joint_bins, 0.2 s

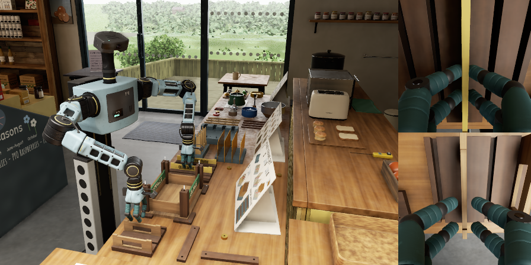R joints 96 61 -124 96 -90 61 -70, 464 -339 874, 0 0 -100, 25 -97 0, 15, tips 19 -16 131, 19 16 131, -19 16 131, -19 -16 131. L joints 78 65 -116 120 -115 62 -12, 349 248 827, 0 0 -100, 25 -97 0, 1, tips 19 9 130, 19 -8 131, -19 -8 131, -19 10 131. Torso joints 754. Base. Camera 1259 -1248 1676, -46 82 -35, 87 49 0

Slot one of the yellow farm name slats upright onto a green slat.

128 128 128 128 128 128 128 35 128 128 128 128 128 128 128 128 128 128 128 128 141 138 137 144 141 145 125 0 128 128 128 128 128 128 128 128 128 128 128 128 128 128 128 128
